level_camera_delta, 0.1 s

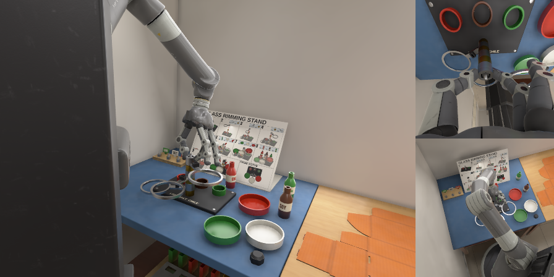R -45 329 875, -14 94 -31, 81 -6 -58, 24, tips 0 -23 175, 30 97 176, 0 24 177, -30 95 176. Base. Camera 499, 1 29 96, 100 -5 0

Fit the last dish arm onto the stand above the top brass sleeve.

R499502500500496500485t500525489i500500500m500459479r500500500 B500500500
